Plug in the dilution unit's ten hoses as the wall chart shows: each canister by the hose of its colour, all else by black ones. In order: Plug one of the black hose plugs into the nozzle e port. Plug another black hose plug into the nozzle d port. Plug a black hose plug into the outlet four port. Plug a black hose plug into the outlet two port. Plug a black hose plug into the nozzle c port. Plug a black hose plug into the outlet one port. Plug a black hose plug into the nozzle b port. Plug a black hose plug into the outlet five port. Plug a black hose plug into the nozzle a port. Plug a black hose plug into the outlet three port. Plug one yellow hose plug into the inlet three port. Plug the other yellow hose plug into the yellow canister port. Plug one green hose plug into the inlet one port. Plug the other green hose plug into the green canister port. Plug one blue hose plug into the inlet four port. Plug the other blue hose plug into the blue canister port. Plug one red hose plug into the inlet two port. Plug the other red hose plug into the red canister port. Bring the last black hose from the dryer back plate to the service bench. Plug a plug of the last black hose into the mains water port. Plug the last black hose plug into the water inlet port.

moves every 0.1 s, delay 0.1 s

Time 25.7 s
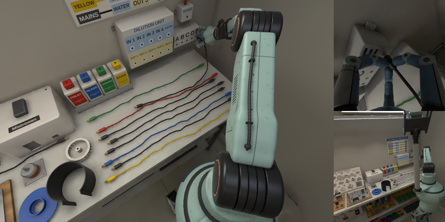C558 R546641465454561565536580451014t500487630i515507631m487506631e558561350 E468558

R499500501
Rt500500499
Ri492497495
hold
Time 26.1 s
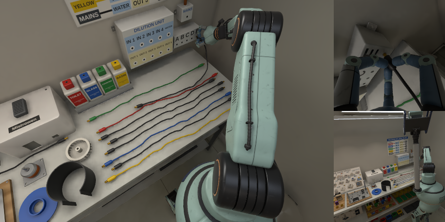C558 R546641465454560565536580451012t500488628i514507631m486505631e558561350 E468558

hold
hold
hold
R499499502503500501500
R498498504506500503500t500503498i488495492m513496491
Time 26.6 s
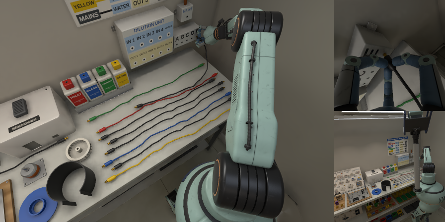C558 R546641465453560565536580452012t500488628i514507631m486505631e558561350 E468558

R497499505t500504498m514495490
R497500505i488494491
R497499505
Rt500502499
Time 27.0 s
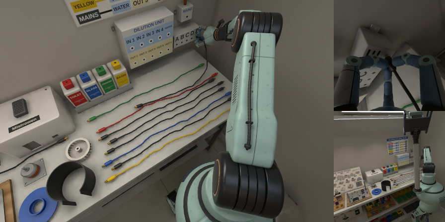C558 R545641466452556568534583455011t500489628i514507630m486504631e558562351 E468558

R498500503
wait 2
Rt500501499i493497496m508498495
Rt500500501i499500500m501500500
Rt500498500i502501500m498501500
